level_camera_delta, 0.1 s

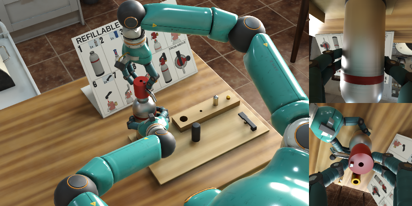R -88 811 900, 2 100 3, -82 0 57, 39, tips 0 -28 145, 12 27 146, -12 28 146. L -83 956 899, -22 44 87, -97 1 -26, 64, tips 0 45 145, 12 -36 146, -12 -36 147. Base. Camera 1916, -4 71 71, 100 6 0

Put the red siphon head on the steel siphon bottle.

R500505500500500500485t500516495i500488497m500487497 L500500500500500500485t500463490i500532490m500531492 B500500500
